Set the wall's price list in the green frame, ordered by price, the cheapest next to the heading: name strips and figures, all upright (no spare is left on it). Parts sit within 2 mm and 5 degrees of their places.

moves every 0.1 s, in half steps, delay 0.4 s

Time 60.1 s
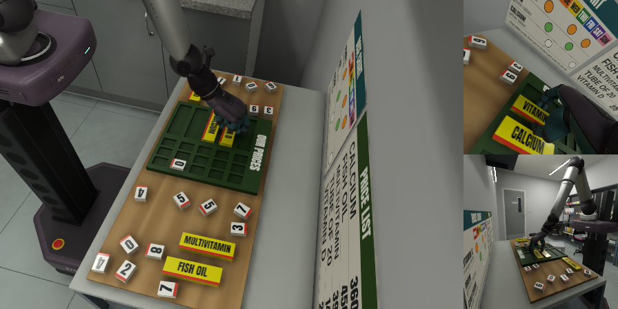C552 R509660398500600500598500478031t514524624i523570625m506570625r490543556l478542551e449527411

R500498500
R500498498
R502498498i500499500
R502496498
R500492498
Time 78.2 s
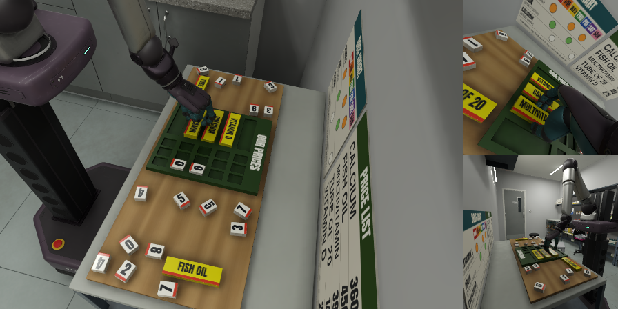C552 R485660404500600500597500477031t515524624i524569626m507570625r490543556l478542551e443522396

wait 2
R498500502
Rt502516497i498491498m500493498
Rt501505499i499497499m500498499
Rt500499500i500501500m500501500
Rt500497500i501503500m500503500
Rt500497500i501504500m500504500
Ri500503500
hold
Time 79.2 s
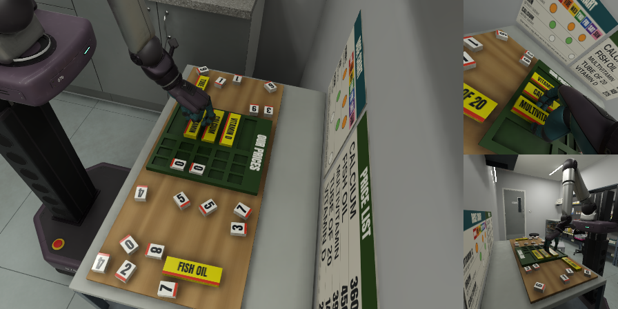C552 R485660404500600500597500477032t515523625i524570626m507570625r490543556l478542551e443522396

Rm500504501
hold
Rm500505501
R498500500i500502500m501505501
R498498500
R498494500m501506502
R500488500
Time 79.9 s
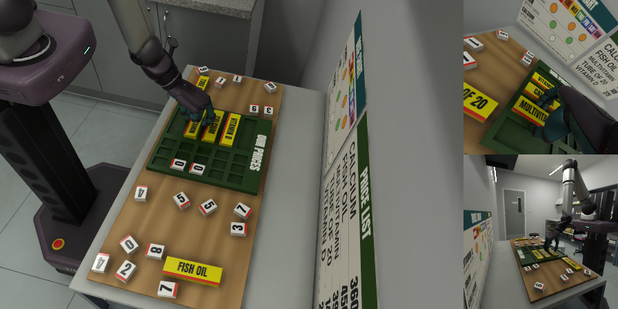C552 R484660405500600500597500477038t515520624i524573625m506572624r490543556l478542551e443522396

R500482498
R498476498m500504501
R498472500t500496500i500504500m500507500r500499502l500499501
R497472512i500503500m500507500r500498504l500498504
R498476530m499502499r500497505l501497504
R497484564m499497500r500499506l501498505
